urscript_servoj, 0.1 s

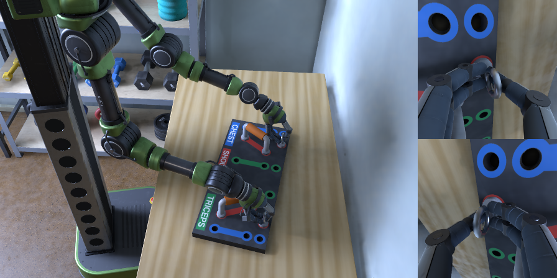R joints 31 -2 89 -159 28 -19, 539 -451 861, 37 -7 -93, -85 38 -36, 2, tips 0 -10 145, 12 9 147, -12 9 146. L joints -25 31 43 28 -14 152, 698 -97 860, 29 -23 -93, 80 -47 37, 2, tips 0 11 144, 12 -9 146, -12 -8 146. Torso joints 730. Base. Camera 244 -1266 2122, 10 69 -72, 99 -15 -1
servoj([0.5353, -0.0319, 1.5597, -2.7765, 0.4879, -0.3263]) # right
rq_move(251) # right
set_thumb([0.000, -0.010, 0.145]) # right
set_index([0.012, 0.009, 0.147]) # right
set_middle([-0.012, 0.009, 0.146]) # right
servoj([-0.4404, 0.5444, 0.7524, 0.4918, -0.2494, 2.6537]) # left
rq_move(251) # left
set_thumb([0.000, 0.011, 0.144]) # left
set_index([0.012, -0.009, 0.146]) # left
set_middle([-0.012, -0.008, 0.146]) # left
set_torso([0.730])
set_base([0.000, 0.000, 0.0000])

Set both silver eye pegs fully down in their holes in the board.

servoj([0.5346, -0.0311, 1.5566, -2.7741, 0.4859, -0.3276]) # right
rq_move(252) # right
set_index([0.012, 0.010, 0.147]) # right
set_middle([-0.012, 0.010, 0.146]) # right
servoj([-0.4401, 0.5456, 0.7498, 0.4942, -0.2487, 2.6513]) # left
rq_move(252) # left
set_index([0.012, -0.010, 0.147]) # left
set_middle([-0.012, -0.009, 0.146]) # left
set_base([0.000, 0.000, -0.0002])
